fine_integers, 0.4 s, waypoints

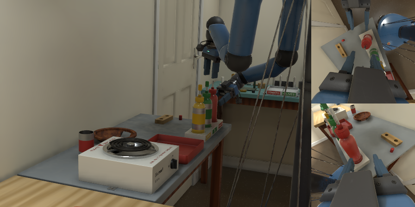R 398 -159 109, 20 87 -46, 97 -23 -1, 59. L 379 -65 253, 11 -10 -99, -92 38 -13, 48. Base. Camera -582 1660 521, 58 -79 -21, -80 -60 2
39781,-15906,10906,-17585,-13832,-10569,5906,37950,-6544,25265,-17226,25785,-2187,4778,0,0,0

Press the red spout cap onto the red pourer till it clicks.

47431,-17230,9674,-23356,-12477,-8830,4144,39587,1574,28104,-19140,23380,-3932,4778,-1,1,0
